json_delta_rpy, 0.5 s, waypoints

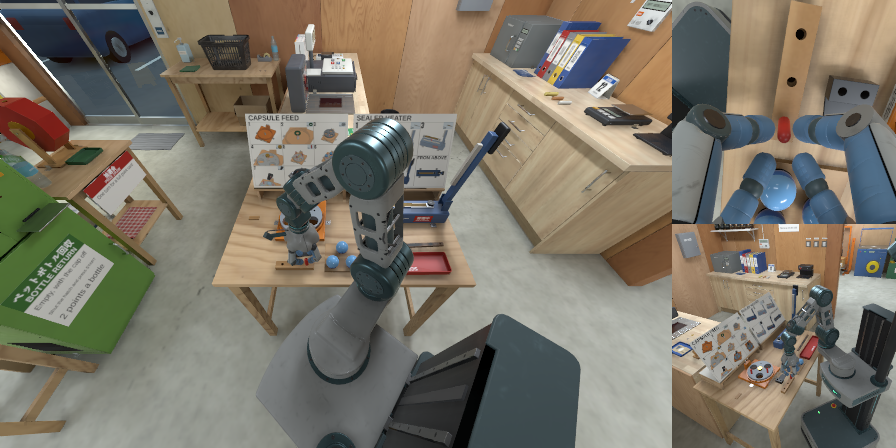R 328 -156 78, 0 0 -100, 5 -100 0, 28, tips 0 -24 157, 24 0 157, 0 24 158, -23 0 158. Base. Head -52 50. Camera -12 103 745, 40 -50 -77, -78 -62 0

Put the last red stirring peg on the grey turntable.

{"arm": {"position": {"x": -0.3, "y": 0.0, "z": -23.5}, "thumb": {"thumb_x": 0.0, "thumb_y": -0.2, "thumb_z": 0.1}, "index": {"index_x": 0.8, "index_y": 0.0, "index_z": 0.1}, "middle": {"middle_x": 0.0, "middle_y": 0.9, "middle_z": -0.8}, "ring": {"ring_x": -0.9, "ring_y": 0.0, "ring_z": 0.1}}, "base": {"forward": 0.1, "left": 0.0, "turn_left": 0.0}, "head": {"pan": 0.1, "tilt": 0.0}}
